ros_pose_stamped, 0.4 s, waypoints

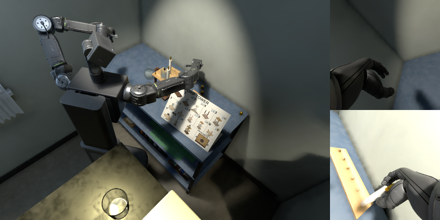R 675 -476 907, 10 -1 -99, 99 -7 11, 32, tips 13 17 104, 20 62 105, 6 62 105, -8 34 55, -18 33 49. L 519 119 1192, 32 6 -95, -93 -15 -32, 33, tips 12 -17 105, 20 -62 106, 6 -62 105, -9 -34 55, -18 -33 50. Base. Camera -611 -472 1952, 62 10 -78, 22 -97 4
right_pose: {position: {x: 0.6754, y: -0.4755, z: 0.9069}, orientation: {x: 0.730, y: 0.681, z: 0.036, w: 0.038}}
right_gripper: {position: 0.0322}
right_thumb: {thumb_x: 0.0126, thumb_y: 0.0171, thumb_z: 0.1043}
right_index: {index_x: 0.0201, index_y: 0.0618, index_z: 0.1050}
right_middle: {middle_x: 0.0057, middle_y: 0.0619, middle_z: 0.1054}
right_ring: {ring_x: -0.0084, ring_y: 0.0342, ring_z: 0.0553}
right_little: {little_x: -0.0181, little_y: 0.0332, little_z: 0.0495}
left_pose: {position: {x: 0.5195, y: 0.1192, z: 1.1921}, orientation: {x: -0.751, y: 0.639, z: -0.102, w: 0.128}}
left_gripper: {position: 0.0327}
left_thumb: {thumb_x: 0.0123, thumb_y: -0.0165, thumb_z: 0.1048}
left_index: {index_x: 0.0200, index_y: -0.0616, index_z: 0.1058}
left_middle: {middle_x: 0.0055, middle_y: -0.0621, middle_z: 0.1052}
left_ring: {ring_x: -0.0085, ring_y: -0.0339, ring_z: 0.0553}
left_little: {little_x: -0.0177, little_y: -0.0329, little_z: 0.0499}
base: {forward: 0.0000, left: 0.0000, turn_left: 0.000}

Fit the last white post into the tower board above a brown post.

right_pose: {position: {x: 0.6750, y: -0.4758, z: 0.8943}, orientation: {x: 0.730, y: 0.681, z: 0.036, w: 0.038}}
right_thumb: {thumb_x: 0.0128, thumb_y: 0.0170, thumb_z: 0.1043}
right_ring: {ring_x: -0.0084, ring_y: 0.0341, ring_z: 0.0547}
right_little: {little_x: -0.0181, little_y: 0.0332, little_z: 0.0490}
left_pose: {position: {x: 0.5195, y: 0.1192, z: 1.1920}, orientation: {x: -0.751, y: 0.639, z: -0.102, w: 0.128}}
left_gripper: {position: 0.0322}
left_thumb: {thumb_x: 0.0124, thumb_y: -0.0164, thumb_z: 0.1048}
left_ring: {ring_x: -0.0087, ring_y: -0.0340, ring_z: 0.0544}
left_little: {little_x: -0.0174, little_y: -0.0329, little_z: 0.0501}
